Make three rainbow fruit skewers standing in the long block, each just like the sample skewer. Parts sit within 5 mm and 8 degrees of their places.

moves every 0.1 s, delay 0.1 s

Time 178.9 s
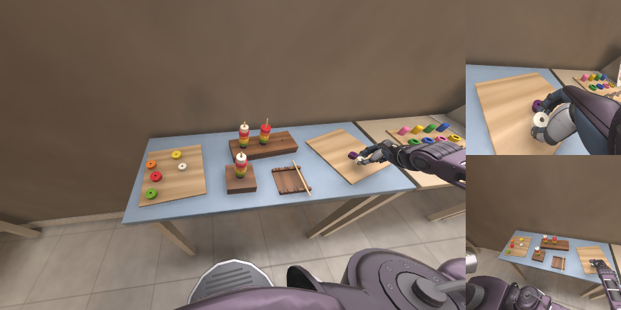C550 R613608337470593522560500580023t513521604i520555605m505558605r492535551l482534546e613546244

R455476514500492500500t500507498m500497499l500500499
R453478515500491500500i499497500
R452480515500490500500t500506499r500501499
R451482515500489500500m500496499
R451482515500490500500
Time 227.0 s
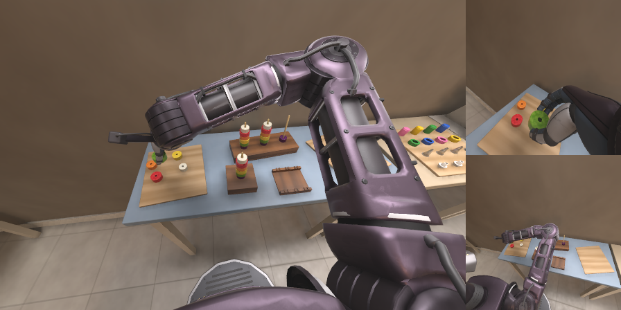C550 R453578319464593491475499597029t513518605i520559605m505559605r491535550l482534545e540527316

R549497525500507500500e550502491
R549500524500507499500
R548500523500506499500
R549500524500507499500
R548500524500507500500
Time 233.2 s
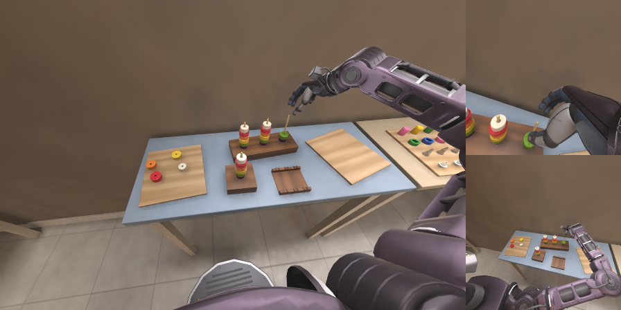C550 R548574364463593502506500600040t513513605i520566606m506565605r491534556l482533550e601542284

R442504493500495500500
R443504493500496500500
R443504494500496500500
R443504494500495501500
R444508493500495501500e468492524
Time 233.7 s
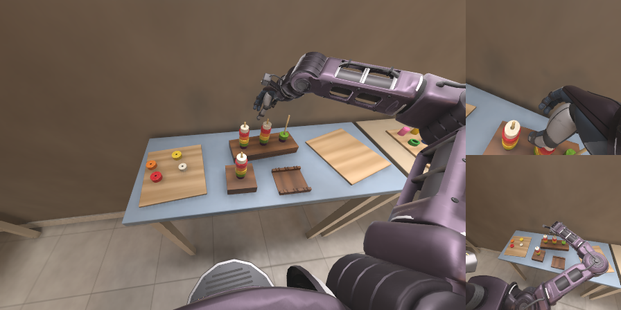C550 R518576361463593499498500600040t513513605i520566606m506565605r491534556l482533550e589538298

R445512493500495500500e467495523
R447517492501495500500e465501523
R449523492501496500500e464508522
R450527492500496500500e464511520
R451529492500495501500e462512518
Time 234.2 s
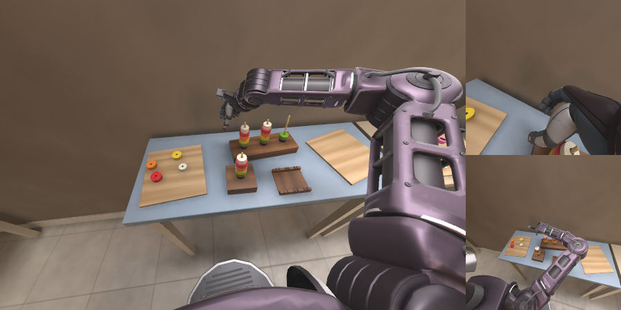C550 R490584358463593496489500599040t513513605i520566606m506565605r491534556l482533550e571537310

R452530492500495501500
R453531491500496500500
R453530491501497500500
R453529491501497500500
R456527492e458519505
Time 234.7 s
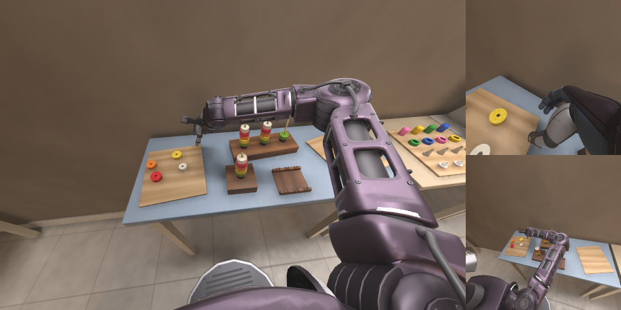C550 R464600354464593493481500598040t513513605i520566606m506565605r491534556l482533550e549546319

R460525492500499500500e461517502
R471518494e472512501
R483511496
R492504498
hold
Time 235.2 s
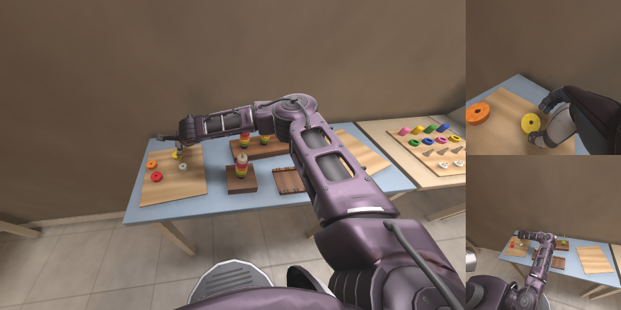C550 R447612352464593492479501598040t513513605i520566606m506565605r491534556l482533550e533553320

hold
hold
R498505498
R496511498
R495513498
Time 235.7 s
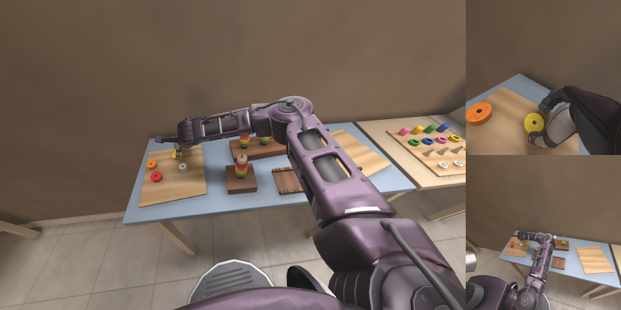C550 R446613351464593492479500598040t513513605i520566606m506565605r491534556l482533550e531554320

R495510498
R497505498501500501500
hold
hold
hold
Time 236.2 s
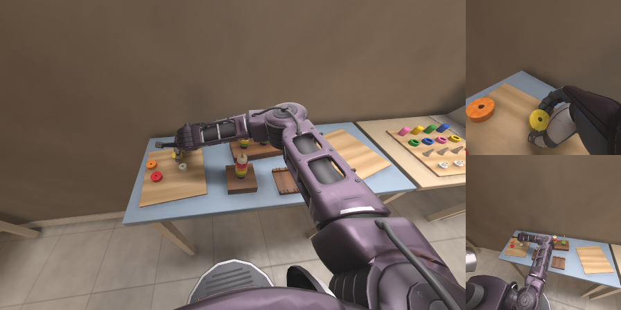C550 R444617351463593492479500598040t513513605i520566606m506565605r491534556l482533550e530558320

Rt500506500i500494500m500495500
hold
Ri500494500m500495500
Rt500501500i500499500m500499500
Rt500506499i499497499m500497499r500500499l501500499
Rt500508499r500500497l501500498
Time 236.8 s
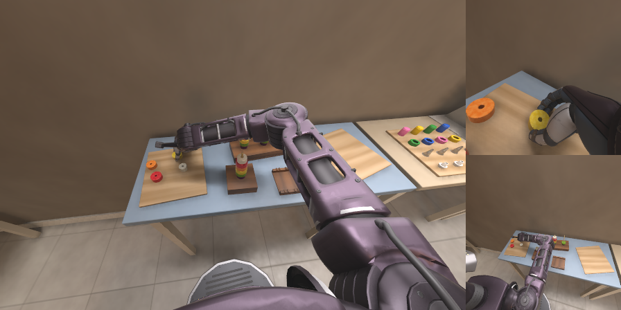C550 R444617351463593492479500598033t513516605i520561606m506561606r491534556l482533550e530558320

Rt500508498i500496499m500496499
Rl500500498
Rr500500498l500500498
Rt501507499r500500498
hold
R500496499r500501498l500501499
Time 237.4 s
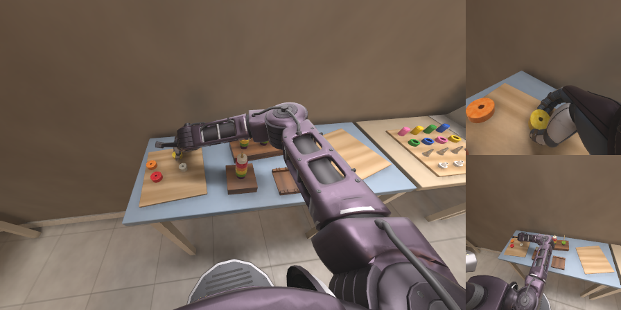C550 R444617351463593492479500598031t513517604i520560605m506561605r491534552l482533547e530558320

R500488499
R502475500
R504462500
R504451500500501500500e506467500
R504447499500503499500e504464498
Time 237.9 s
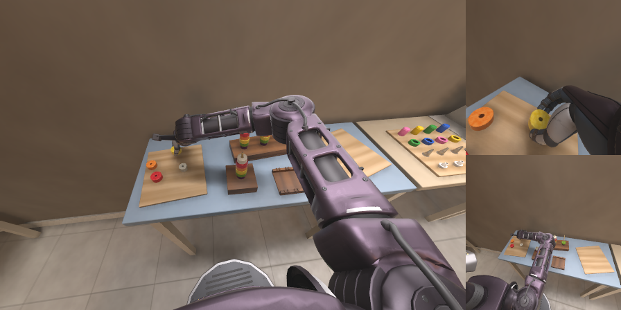C550 R445607351463593493479499598031t513517604i520560605m506561605r492534550l482534546e532552320

R507446499500504499500e508464496
R511448500500504500500e512468495
R521455503500504500500
R534468505500505500500
R545481506500505500500
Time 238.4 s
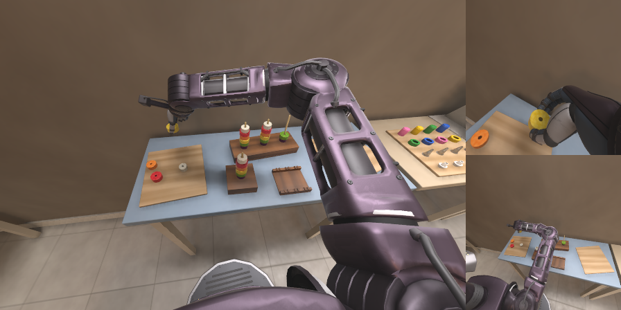C550 R451581352463593495486499599031t513517604i520560605m506561605r492534550l482534546e538535318

R551492507500505500500
R552498508499505500500e545499491
R552500508499505500500e545500488
R552500507500504499500e543502486
R553501507500505499500e542505484
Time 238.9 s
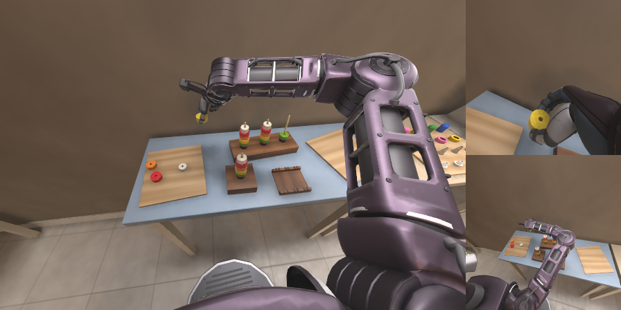C550 R477576357462592498495500600031t513517604i520560605m506561605r492534550l482534546e560533314

R552500507500505499500e540505482
R552499507500505500500e538505480
R551499508500505500500
R552500508500505499500
R552500508500505499500
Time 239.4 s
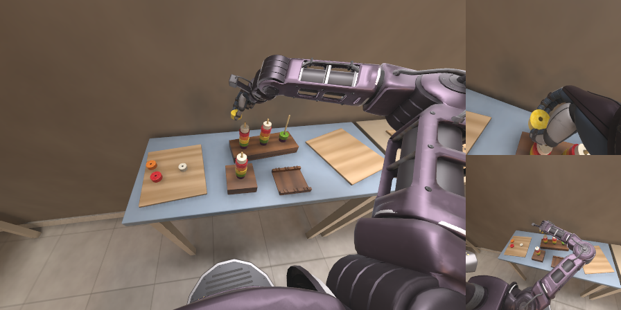C550 R506576361462593502504500600031t513517604i520560605m506561605r492534550l482534546e581536304

R552500507500505500500
R552500507500504500500
R552501508500503499500e522505477
R549501508500503499500e519506479
R545502507e515508483
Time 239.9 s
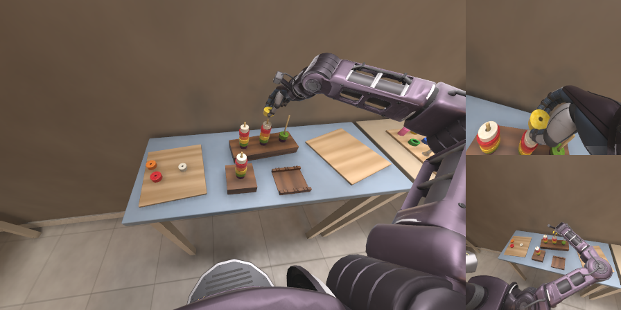C550 R534576365463593504512500599031t513517604i520560605m506561605r492534550l482534546e595541292

R536504505e511508487
R524504503e507505491
R512502502
Rt502507499i499496499r500501499l501500499
hold
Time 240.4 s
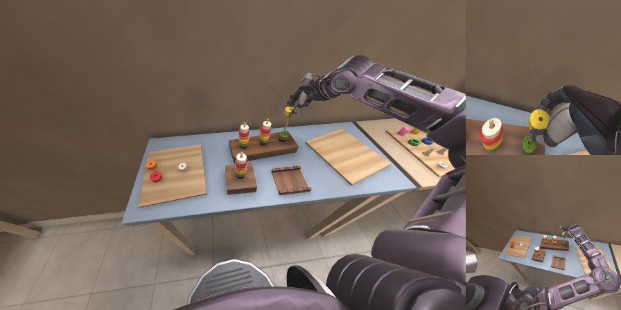C550 R551578368463593505513500599031t513517604i520560605m506561605r492534550l482534546e600544285

hold
R499500499
hold
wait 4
R499499499t499507499
hold
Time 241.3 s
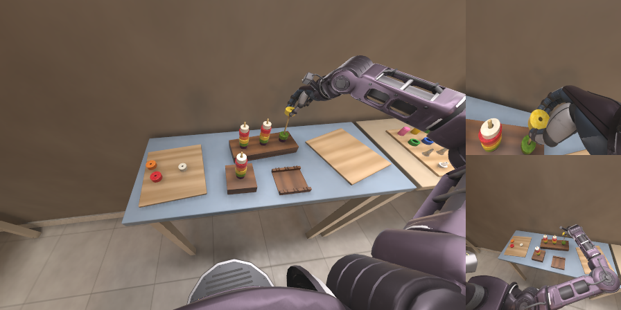C550 R551578368463593505513500599031t514517604i520560605m506561605r492535549l482534545e600544285

hold
R499501499501500499500
R499502500501500498500
R499505500500500498500
R499509499
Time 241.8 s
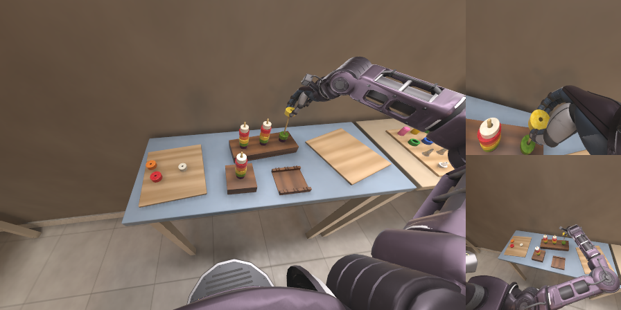C550 R551579368465593506513499599031t513517604i520560605m506561605r492535549l482534545e600544285

R500516498
R500523498
R500532498
R500538498
R501534498
